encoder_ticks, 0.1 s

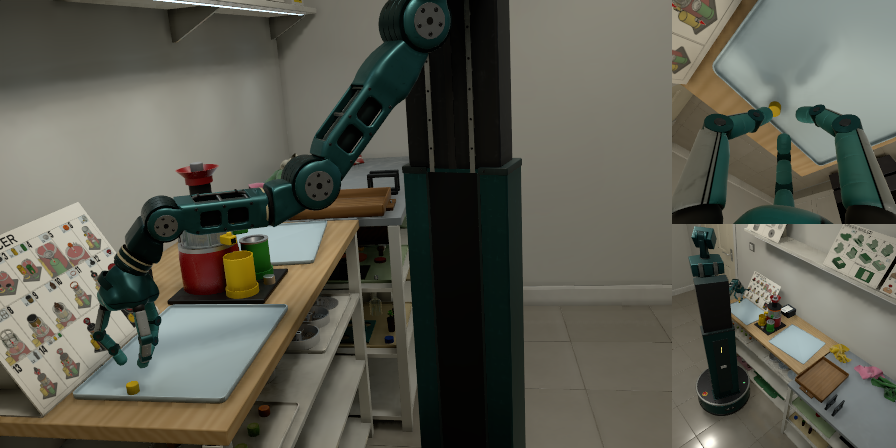R joints 37 36 58 -8 -52 -161, 536 -345 844, 8 2 -100, -62 78 -3, 33, tips 0 -24 152, 22 13 152, -22 13 152. Torso joints 713. Base. Camera 1205 510 1320, -81 -52 -26, -51 85 -9
2466,2455,2703,1953,1456,215,33,0,-24,152,22,13,152,-22,13,152,713,0,0,2048

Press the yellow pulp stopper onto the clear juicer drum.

2465,2497,2591,2003,1545,146,33,0,-25,152,22,12,152,-22,13,152,713,0,0,2048
